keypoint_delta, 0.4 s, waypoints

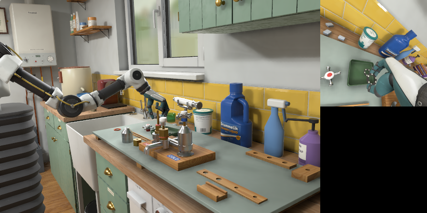R -23 277 1284, -1 100 0, 98 1 18, 30, tips 15 23 124, 24 68 126, 6 68 125, -10 43 56, -22 41 51. Base. Camera 416, -1 18 98, 100 4 0

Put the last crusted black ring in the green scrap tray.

R537519529517501500486500503t501511498i499494498m500494498r500499500l501500500 B500500500
